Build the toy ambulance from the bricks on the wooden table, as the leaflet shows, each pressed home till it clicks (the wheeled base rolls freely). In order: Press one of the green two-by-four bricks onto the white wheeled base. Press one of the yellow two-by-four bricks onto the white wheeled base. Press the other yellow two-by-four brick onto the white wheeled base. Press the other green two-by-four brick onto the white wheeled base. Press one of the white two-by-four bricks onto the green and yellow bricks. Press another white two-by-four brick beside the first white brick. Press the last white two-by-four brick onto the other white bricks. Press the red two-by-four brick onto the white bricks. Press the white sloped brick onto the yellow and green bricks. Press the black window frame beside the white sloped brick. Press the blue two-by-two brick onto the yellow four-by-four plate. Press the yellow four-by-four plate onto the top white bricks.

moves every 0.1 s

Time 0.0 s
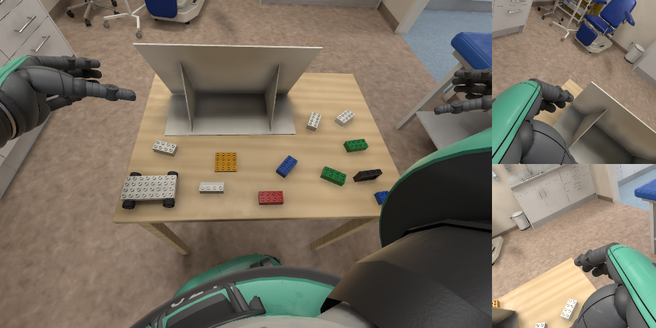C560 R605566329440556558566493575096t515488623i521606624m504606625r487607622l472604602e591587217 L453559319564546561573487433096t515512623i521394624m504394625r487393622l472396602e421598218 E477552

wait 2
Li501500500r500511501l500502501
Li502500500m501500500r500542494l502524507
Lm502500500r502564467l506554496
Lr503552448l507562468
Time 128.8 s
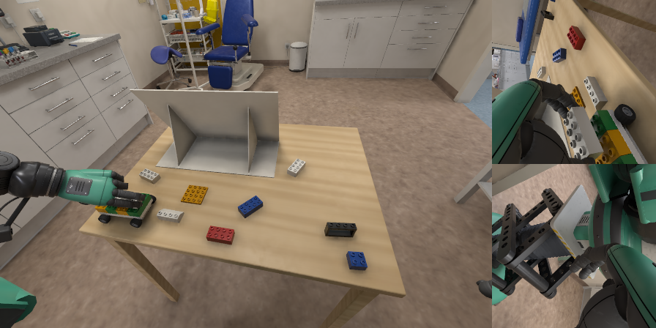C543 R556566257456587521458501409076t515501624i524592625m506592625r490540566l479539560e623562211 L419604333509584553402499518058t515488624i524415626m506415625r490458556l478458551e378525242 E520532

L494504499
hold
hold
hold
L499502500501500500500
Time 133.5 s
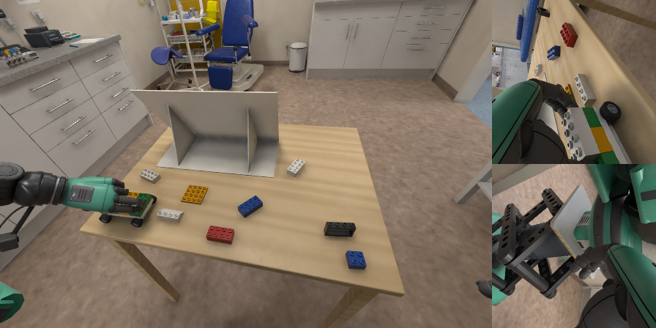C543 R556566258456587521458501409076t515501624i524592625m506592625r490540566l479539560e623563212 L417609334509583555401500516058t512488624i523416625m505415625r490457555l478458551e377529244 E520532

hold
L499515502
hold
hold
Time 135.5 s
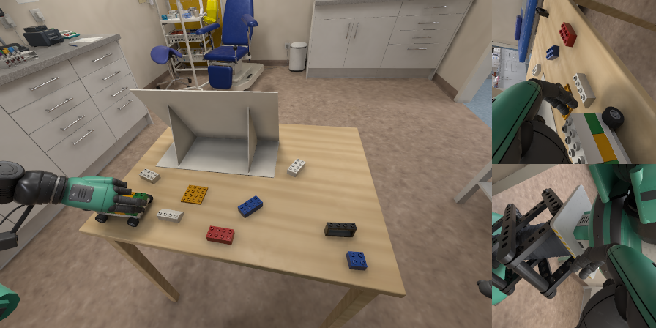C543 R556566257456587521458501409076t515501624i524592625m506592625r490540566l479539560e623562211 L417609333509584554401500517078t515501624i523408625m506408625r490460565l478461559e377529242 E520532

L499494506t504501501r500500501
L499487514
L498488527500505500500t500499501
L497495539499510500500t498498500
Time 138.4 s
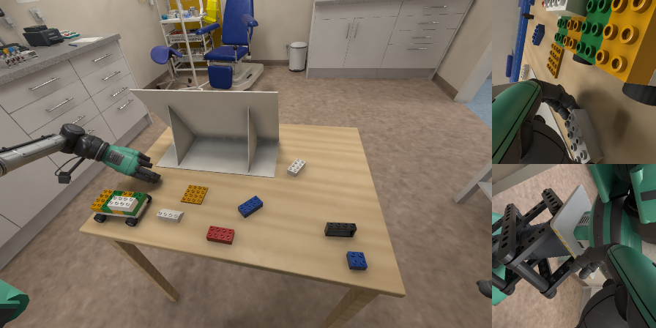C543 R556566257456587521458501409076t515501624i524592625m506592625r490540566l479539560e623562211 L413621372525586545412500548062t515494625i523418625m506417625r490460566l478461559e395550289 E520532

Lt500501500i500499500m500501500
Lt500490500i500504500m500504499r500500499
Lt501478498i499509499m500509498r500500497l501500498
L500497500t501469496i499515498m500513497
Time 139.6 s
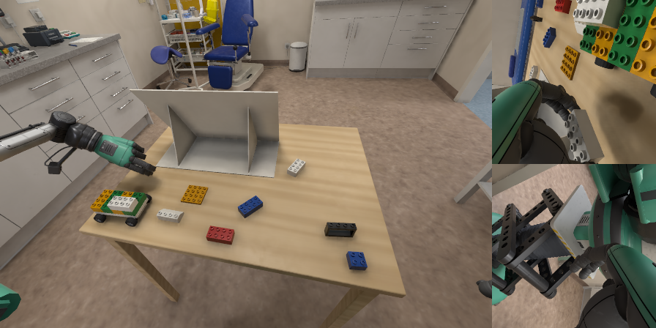C543 R556566257456587521458501409076t515501624i524592625m506592625r490540566l479539560e623562211 L413612371525586545412500548058t515492624i524420625m506419625r490460558l478459553e392547286 E520532

hold
L500499498
L502495490500497500500r499499499l500499499
L503489480500492500500
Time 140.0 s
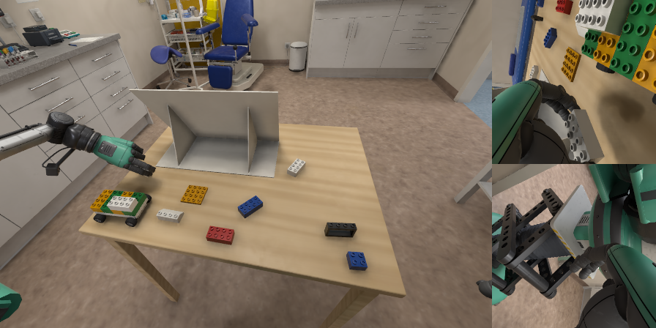C543 R556566257456587521458501409076t515501624i524592625m506592625r490540566l479539560e623562211 L414611369523586546411500545058t515492624i524420625m506419625r490459557l478458551e390546284 E520532

L504483468500488500500
L505479461499486499500t503470495r500498499
L506480461499486499500
L506484464499488499500
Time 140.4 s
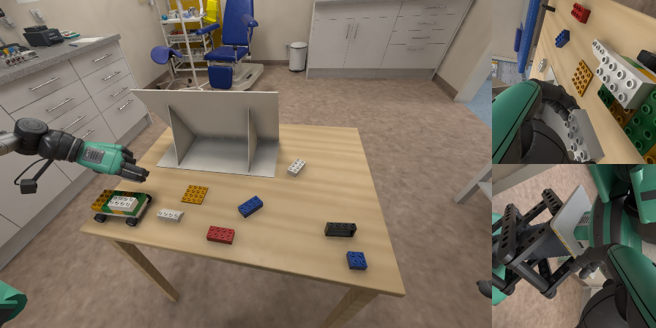C543 R556566258456587521458501409076t515501624i524592625m506592625r490540566l479539560e623562212 L415604356515586549404500529058t516492624i524420625m506419625r490457556l478458551e380536264 E520532

L505488469499490499500e491487460
L504492474499491499500e495490468
L503496480
L502501485499498500500
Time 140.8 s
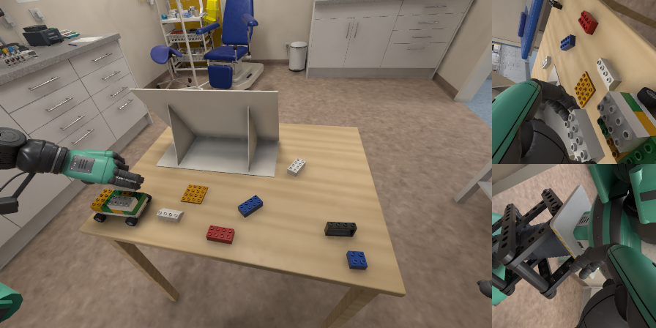C543 R556566257456587521458501409076t515501624i524592625m506592625r490540566l479539560e623562211 L417600343509586550401501516058t516492624i524420625m506419625r490457556l478458551e377530250 E520532

L502500493
hold
L500500500500500499500
hold
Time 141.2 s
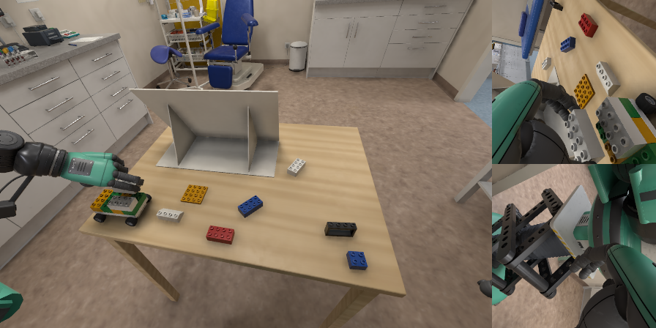C543 R556566257456587521458501409076t515501624i524592625m506592625r490540566l479539560e623562211 L417600342509586550401502516058t516492624i524420625m506419625r490457556l478458551e377530248 E520532

hold
L497506500501500501500
L495513500502500502500
L496514500
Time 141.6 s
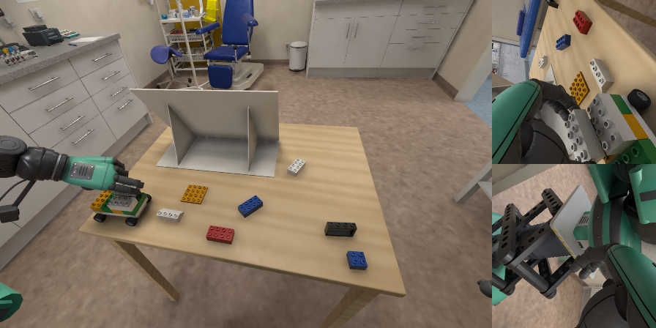C543 R556566257456587521458501409076t515501624i524592625m506592625r490540566l479539560e623562211 L416604342508585551401500516058t516492624i524420625m506419625r490457556l478458551e377530248 E520532

L499512500
L500507500
hold
Lt501470495
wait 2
L500500499
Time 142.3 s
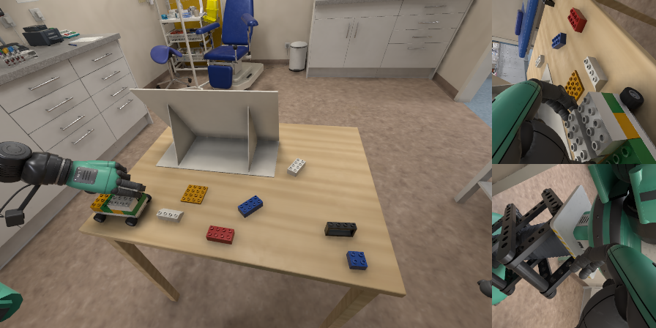C543 R556566257456587521458501409076t515501624i524592625m506592625r490540566l479539560e623562211 L416606342508585551401500516058t516492624i524420625m506419625r490457556l478458551e377531249 E520532

L500501498
L500501498
L500502499
L500503500
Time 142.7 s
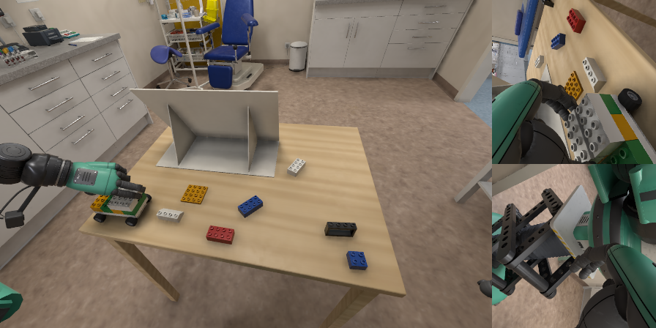C543 R556566257456587521458501409076t515501624i524592625m506592625r490540566l479539560e623562211 L416607342508585551401500516058t516492624i524420625m506419625r490457556l478458551e377531249 E520532

L500504500
hold
hold
hold
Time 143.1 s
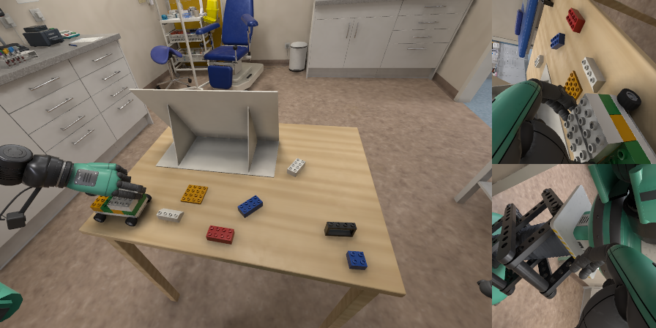C543 R556566257456587521458501409076t515501624i524592625m506592625r490540566l479539560e623562212 L415607342508585552401500515058t515492624i524420625m506419625r490457556l478458551e377531249 E520532

L500506500t502467495i498517497m500516496
L500509500
L500511500499500500500
L500514500
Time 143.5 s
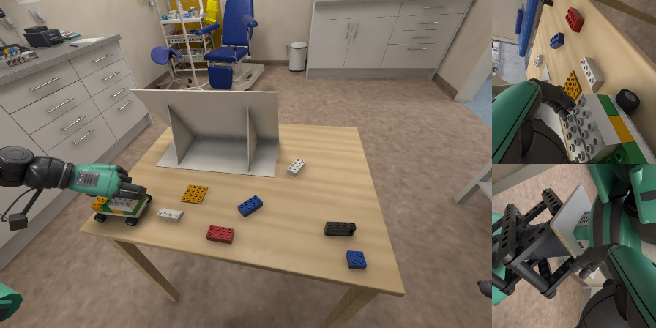C543 R556566258456587521458501409076t515501624i524592625m506592625r490540566l479539560e623562212 L415608342508585552401500515058t514492624i523420625m506420625r490457556l478458551e377531250 E520532

L499516501
L499515501
L499514501
hold
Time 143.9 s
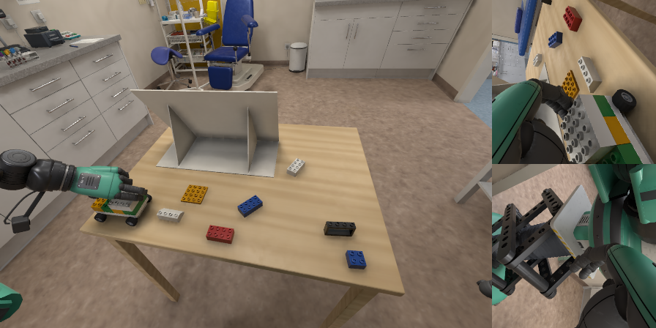C543 R556566258456587521458501409076t515501624i524592625m506592625r490540566l479539560e623562212 L415609342507585552401500514058t512493624i522420625m506420625r490457556l478458551e377532251 E520532

hold
hold
L500513502
hold
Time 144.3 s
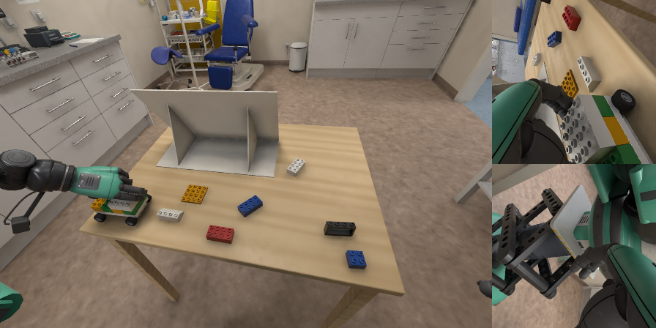C543 R556566258456587521458501409076t515501624i524592625m506592625r490540566l479539560e623562212 L415610342506585553401499514058t511493624i522421625m506420625r490457556l478458551e377531251 E520532

L500510502
L500506502
L500503502t503483499i500508499m500508498
L500501502t499500500i499500500m499500500
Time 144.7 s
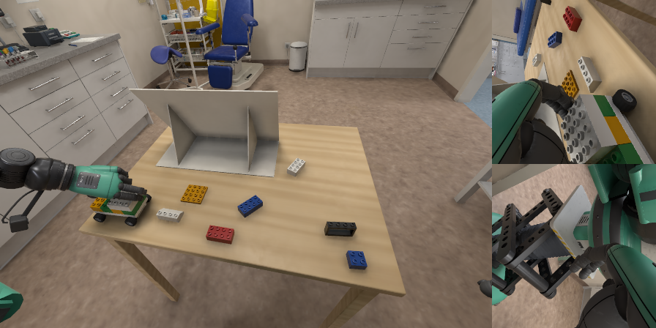C543 R556566257456587521458501409076t515501624i524592625m506592625r490540566l479539560e623562212 L415609342507585552401499514058t512493624i522420625m506420625r490457556l478458551e377531250 E520532

L500501501t499501500i500499500m500499500
L500500501t499501500i500498500m500499500
Lt499501500i500498500m500498500
Lt499502500i500497500m500497500
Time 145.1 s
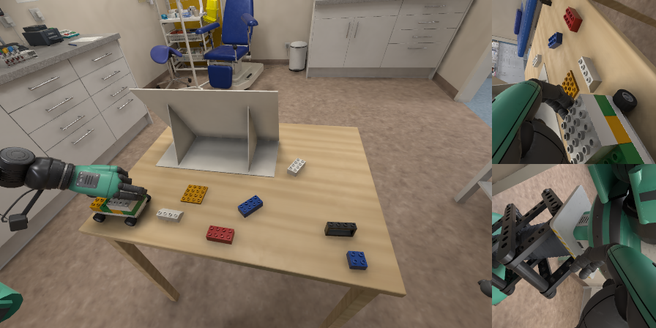C543 R556566257456587521458501409076t515501624i524592625m506592625r490540566l479539560e623562211 L415609342508586551401500515063t511496624i522418625m506418625r490457556l478458551e377531250 E520532

Lt501507500i500491500m500490500r500502504l501502502
Lt503505500i501491500r500501503l500501503
Lt503503500r500502507l501502505
Lt504499500r500500504l500501503
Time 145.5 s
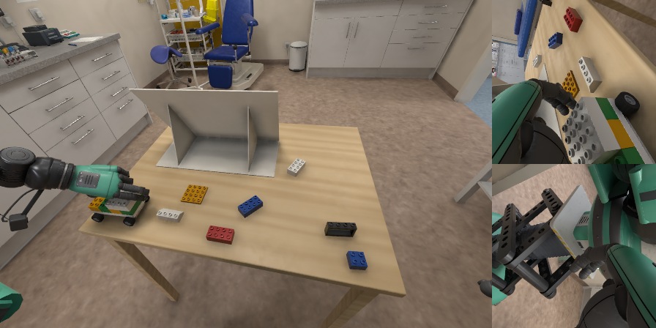C543 R556566257456587521458501409076t515501624i524592625m506592625r490540566l479539560e623562211 L416609342508586551401500515078t513501624i523409625m506408625r490459561l478460555e377531250 E520532

Lr500500504
L502495501t503501501i501497501m500498501r500500502l500500502
L507484502t503502501r500500502
L517478504500497500500t501501500m500498500r500500502
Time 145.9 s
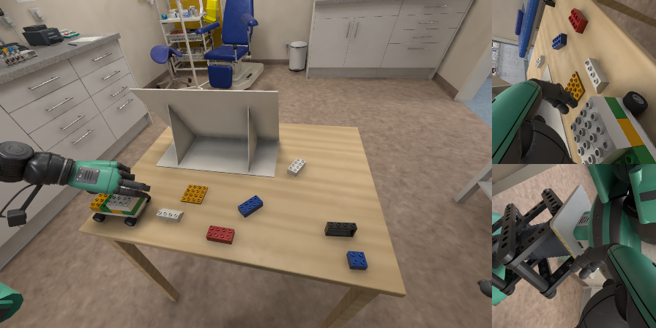C543 R556566257456587521458501409076t515501624i524592625m506592625r490540566l479539560e623562211 L418605342508586551401500515081t516502625i524406626m506406626r490459564l478460557e377531249 E520532

R500500500 L531479507500493500500t499499500r500500502l500500502
L542485510500490500500r500501501
L548492512500488501500t499499500r500501501
L550497512500487501500l501501501
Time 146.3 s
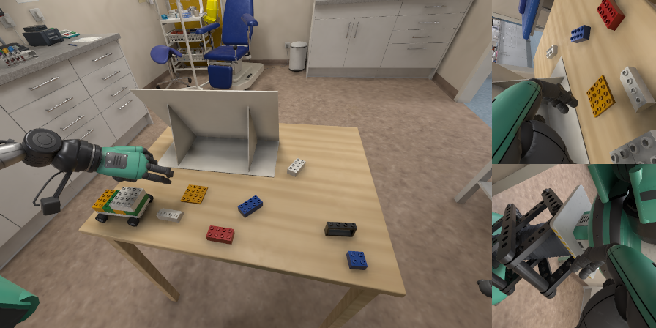C543 R556566257456587521458501409076t515501624i524592625m506592625r490540566l479539560e623562212 L435600347499586551400499500080t515501625i524406626m506406625r490460566l478460559e378529253 E520532

L550499512501487500500
L550500511501488500500
L550500511501488500500
L551500512501487499500
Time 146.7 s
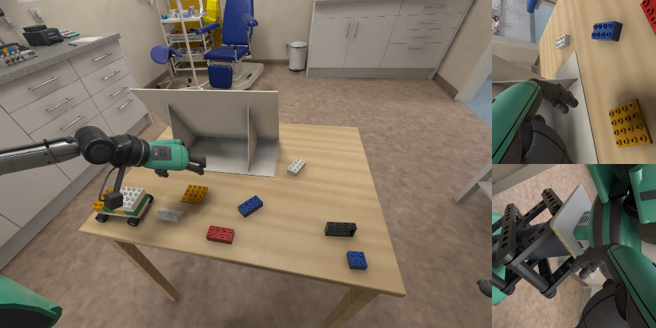C543 R556566257456587521458501409076t515501624i524592625m506592625r490540566l479539560e623562212 L456600352490585551402499482080t515500624i524406626m506406625r490460566l479461560e381533265 E520532

L551499514501487499500
L551499514501487500500
L551499514501486501500
L552499514501486501500e537537543
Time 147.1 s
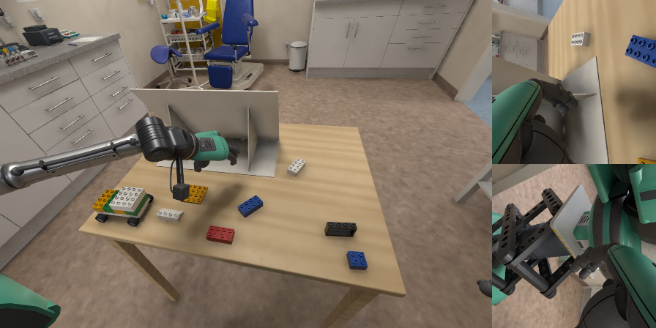C543 R556566257456588521458501409076t515501624i524592625m506592625r490540566l479539560e623562212 L478599358481585549407500464080t515500624i524406626m506406625r490460566l479461560e390549282 E520532

L552500514501487500500
L552502514501487501500
L551505513501487501500
L552506513501487501500
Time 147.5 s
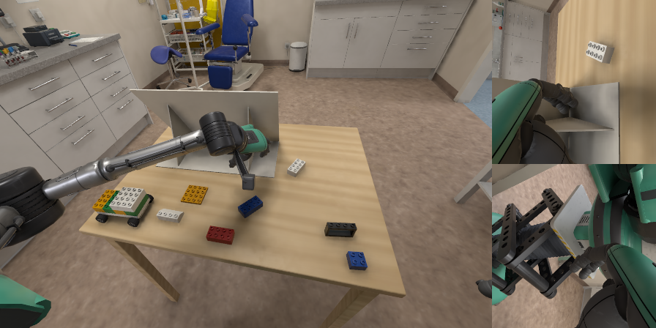C543 R556566258456588521458501409076t515501624i524592625m506592625r490540566l479539560e623562211 L500601364472585545415501447080t515500624i524406626m506406625r490460566l479461560e411563299 E520532

L551508513501487501500
L550509512501487501500
L548511512501488501500e561507514
L544512511501489501500
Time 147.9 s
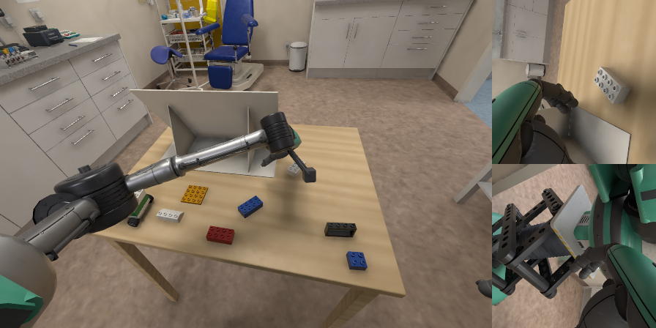C543 R556566258456588521458501409076t515501624i524592625m506592625r490540566l479539560e623562211 L521605369464584540427501432080t515500624i524406626m506406625r490460566l479461560e437570307 E520532

L538512510501490501500
L532513508500491501500
L526512507500493501500
L519511505500495501500
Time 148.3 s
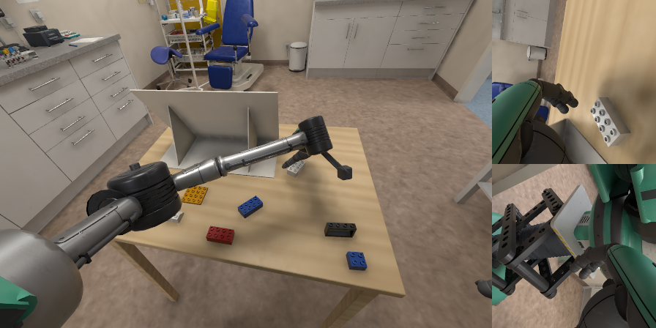C543 R556566258456587521458501409076t515501624i524592625m506592625r490540566l479539560e623562211 L534610372459584534436500423080t515500624i524406626m506406625r490460566l479461560e456570308 E520532

L513509504
L507507503501499500500
L503504501
hold
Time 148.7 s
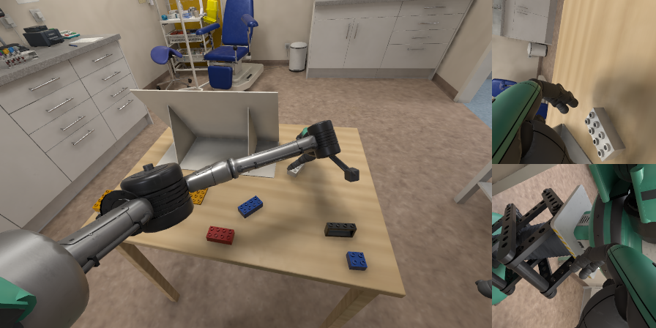C543 R556566258456587521458501409076t515501624i524592625m506592625r490540566l479539560e623562211 L537612373458584534437500422080t515500624i524406626m506406625r490460566l479461560e462571307 E520532

hold
L499506500
L499514501
L500517501
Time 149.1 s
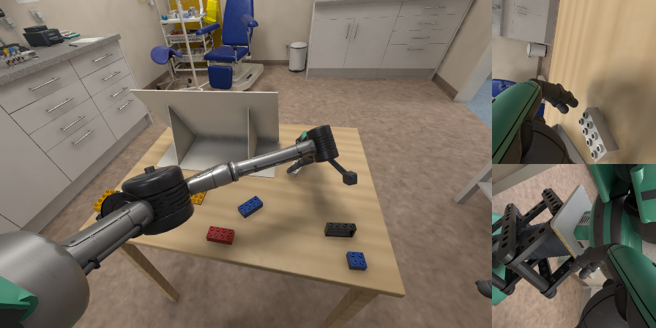C543 R556566258456587521458501409076t515501624i524592625m506592625r490540566l479539560e623562211 L536616373458584534437500422080t515500624i524406626m506406625r490460566l479461560e462572306 E520532

L500516501500500501500t500498500m500503500
L500512499t500495500i500503499m500505500
L500508499m500505500
L500504500t500496500i500503500m500505501
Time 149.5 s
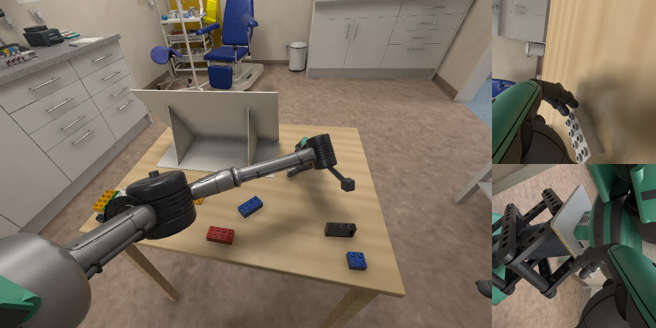C543 R556566258456587521458501409076t515501624i524592625m506592625r490540566l479539560e623562211 L536621373457584534437500422072t515496624i524409625m506411625r490460566l479461560e463573305 E520532

Lt500496500i500506500m500505500
Lt500496500m500505500
Lt500496500m500505500
Lt500496500i500505500m500505500
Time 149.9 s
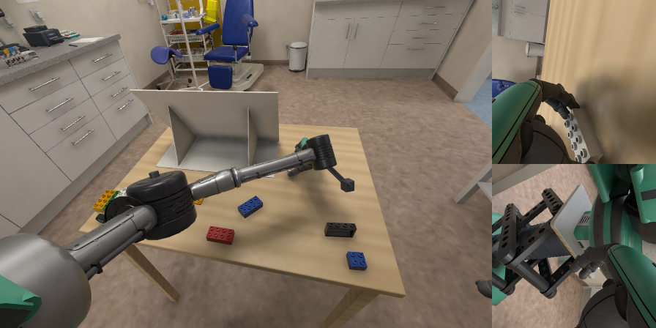C543 R556566258456587521458501409076t515501624i524592625m506592625r490540566l479539560e623562211 L536621373457584534437500422063t515493624i524414625m506416625r490460566l479461560e464573305 E520532

Lt500501500i500505500m500501500
Li500505500
Lt500494500i500502500m500503499
Lt501481499i499506500m500508499r500500498l500500498
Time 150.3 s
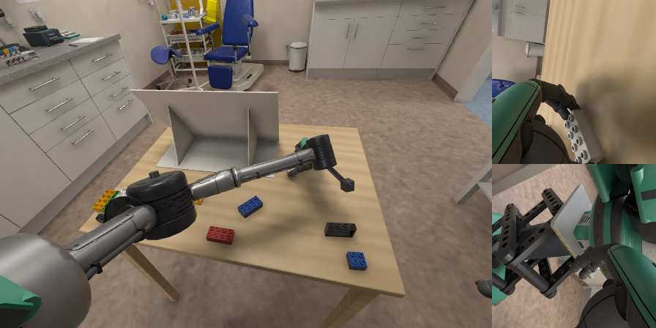C543 R556566258456587521458501409076t515501624i524592625m506592625r490540566l479539560e623562211 L536621373457584534437500422061t515493624i524417625m506417625r490460566l479461560e463573305 E520532

L500497500t502470496i499511499m500513497r500500497
L500493500t502469495i499513499m500514497l501500497
L500487500i499516498m500516496r500500497l501499497
L500483500t501470495r500500497
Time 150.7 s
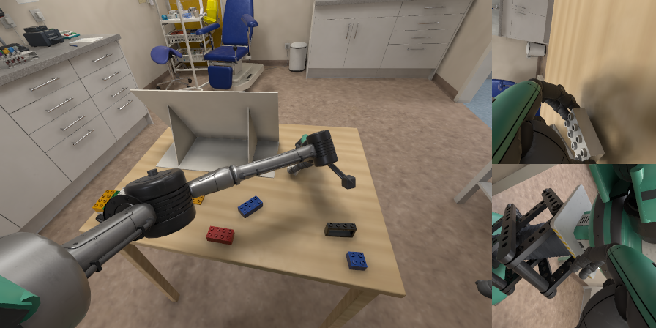C543 R556566258456587521458501409076t515501624i524592625m506592625r490540566l479539560e623562211 L536618373457584534437500422058t516490624i524417625m507418625r490460562l479460556e463573305 E520532

L500482499l500500498e498492505
L500484499m499516497r500500497l500500498e498492505
L500490500
Lr500499497l500499498
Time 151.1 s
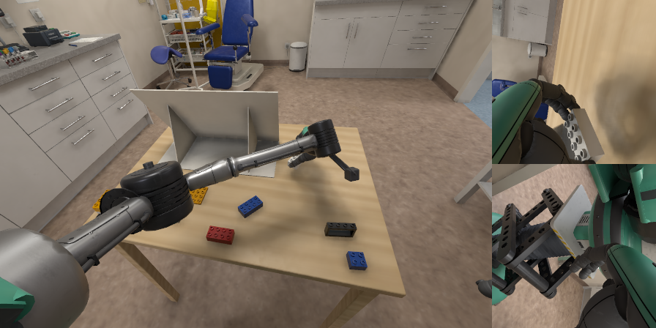C543 R556566258456587521458501409076t515501624i524592625m506592625r490540566l479539560e623562211 L536612373457584534437500422058t515490625i524418625m506418625r490460559l479460554e462570307 E520532

hold
hold
L489496495500498500500r499499498l500499498
L477492490500497500500
L466489485500496500500
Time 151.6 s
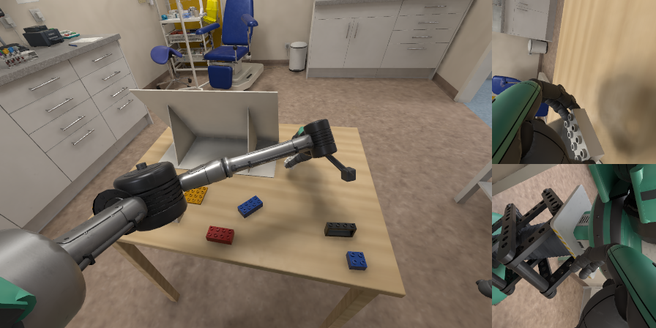C543 R556566258456587521458501409076t515501624i524592625m506592625r490540566l479539560e623562211 L533611372457584534438500421058t515490625i524418625m506418625r490459557l478459552e457571307 E520532

L460486482499495500500t502470494r500498499
L455485481499494500500
L454485480500494500500
L453486480500493501500e458496496
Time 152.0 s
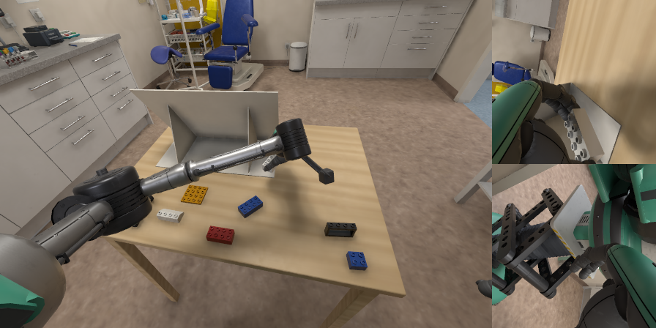C543 R556566258456587521458501409076t515501624i524592625m506592625r490540566l479539560e623562211 L514605363455584530445500417058t515490624i524418625m506418625r490457556l478459551e440572306 E520532

L452485480499493501500
L451487481499494501500
L450490482499494500500
L449492483499493500500
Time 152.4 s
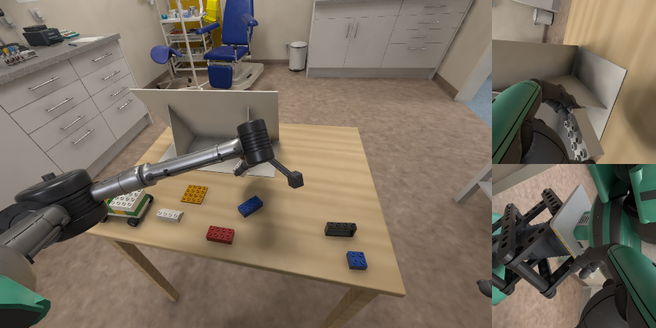C543 R556566257456587521458501409076t515501624i524592625m506592625r490540566l479539560e623562211 L493599355452584526452500412058t515490624i524418625m506418625r490457556l478459551e422569302 E520532

L449494484500493501500
L449497485500494501500
L448498486499494501500
L447499487499493500500e458473473
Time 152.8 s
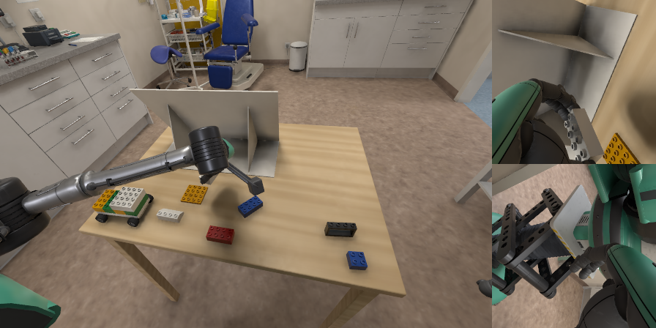C543 R556566257456587521458501409076t515501624i524592625m506592625r490540566l479539560e623562211 L471598348450584522460500408058t515490624i524418625m506418625r490457556l478459551e404563293 E520532

L447500488499493500500e460467471
L448500489500494500500
L448500490500494501500
L448499492499494501500
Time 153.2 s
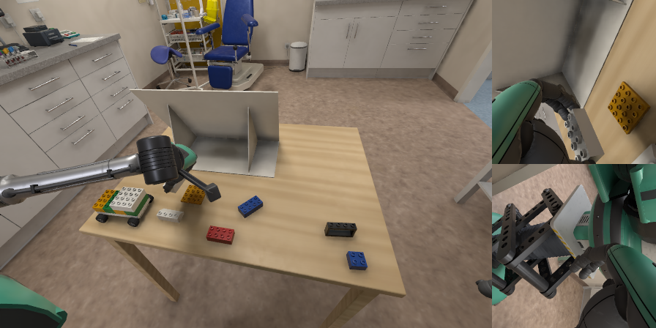C543 R556566258456587521458501409076t515501624i524592625m506592625r490540566l479539560e623562211 L449598343448584517469500405058t515490624i524418625m506418625r490457556l478459551e388548279 E520532

L448500493499494500500
L448500495500494500500
L451500496500494500500
L456501497500495500500
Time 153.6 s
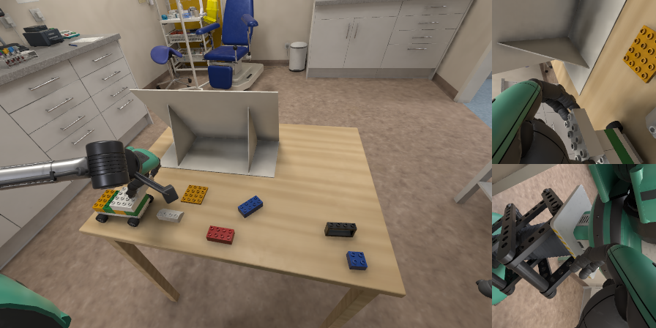C543 R556566258456587521458501409076t515501624i524592625m506592625r490540566l479539560e623562212 L427598341447584512477500403058t515490624i524418625m506418625r490457556l478459551e381529265 E520532

L462502497500495500500
L469502498500496500500
L475503499500497500500
L481504500
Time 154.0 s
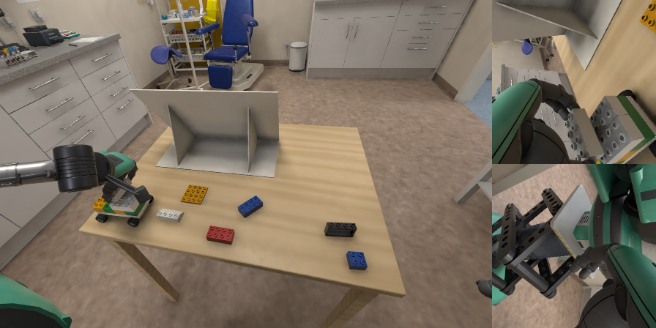C543 R556566258456587521458501409076t515501624i524592625m506592625r490540566l479539560e623562211 L413599340446584509482500402058t515490624i524418625m506418625r490457556l478459551e380520257 E520532

L487504500t503470495
L494502500
L498501500
hold
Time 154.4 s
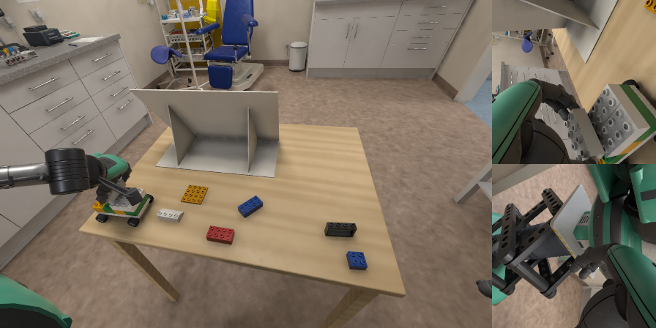C543 R556566258456587521458501409076t515501624i524592625m506592625r490540566l479539560e623562211 L410600340446584509483500402058t516491624i524418625m506418625r490457556l478459551e381519256 E520532

hold
L505500499
L510501498500501501500
L510502498
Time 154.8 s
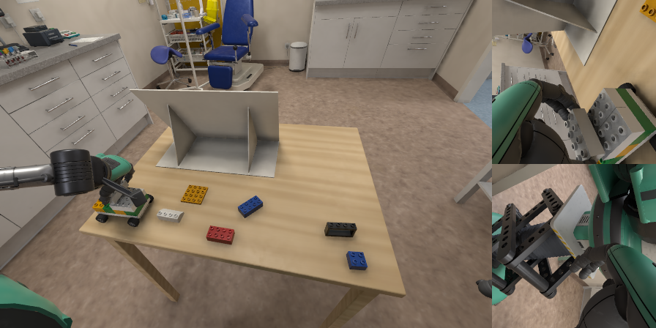C543 R556566258456587521458501409076t515501624i524592625m506592625r490540566l479539560e623562211 L412601340446583510482500402058t516491624i524418625m506418625r490457556l478459551e380520257 E520532

L508503499500501501500
hold
hold
hold
L500500500500501500500
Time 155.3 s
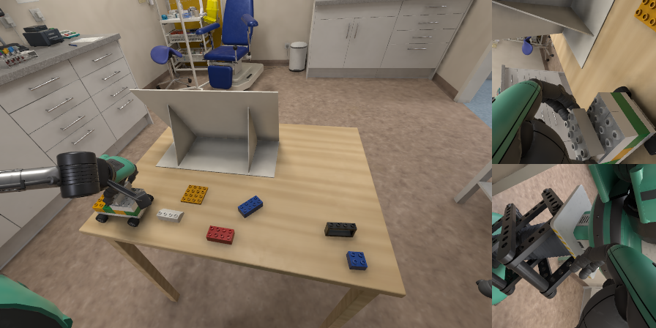C543 R556566258456587521458501409076t515501624i524592625m506592625r490540566l479539560e623562211 L414601339445583510481499402058t516491624i524418625m506418625r490457556l478459551e380521258 E520532

L500501500
L500502500t501470495
L500503500
L500503500
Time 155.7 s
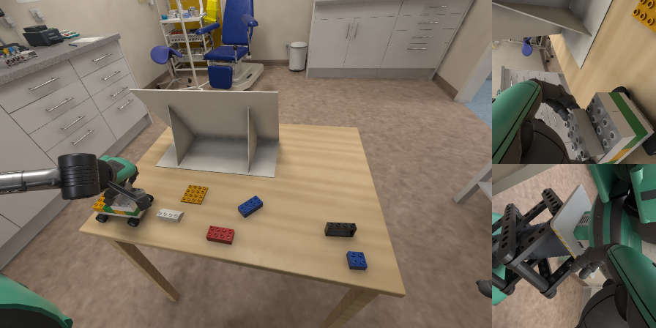C543 R556566258456587521458501409076t515501624i524592625m506592625r490540566l479539560e623562211 L414602340445583511480499402058t516491624i524418625m506418625r490457556l478459551e380522258 E520532

L500503500
hold
L499503500
hold
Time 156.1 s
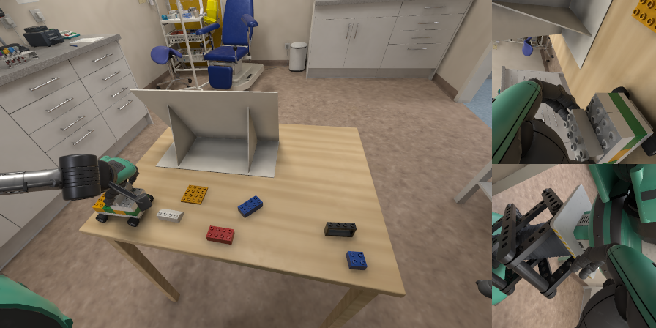C543 R556566258456587521458501409076t515501624i524592625m506592625r490540566l479539560e623562212 L414602340445583511481500402058t515491624i524418625m506418625r490457556l478459551e380522259 E520532

hold
hold
L500506500t502468494m500516496
L501509499
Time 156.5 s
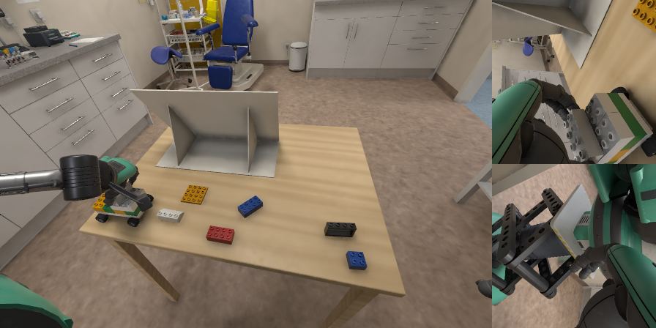C543 R556566258456587521458501409076t515501624i524592625m506592625r490540566l479539560e623563212 L414603340445583511481500402058t514491624i523418625m506418625r490457556l478459551e380522259 E520532

L501511499t503466494i499516498
L501514499
L501516499
L500516499499501499500
